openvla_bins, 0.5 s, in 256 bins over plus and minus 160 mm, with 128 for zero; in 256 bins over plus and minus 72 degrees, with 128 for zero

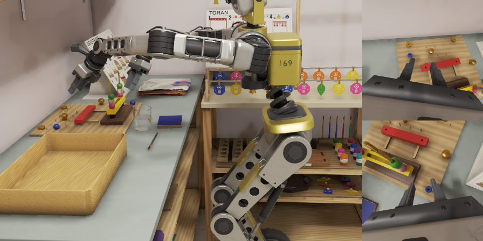R -215 -143 2082, -43 90 2, -48 -25 84, 40. L -384 -117 1823, -57 63 52, 45 -28 85, 40. Base. Camera 591, -4 -95 -31

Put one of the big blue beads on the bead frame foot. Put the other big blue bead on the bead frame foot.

134 143 145 128 133 130 100 75 190 136 134 115 136 93 128 128 128
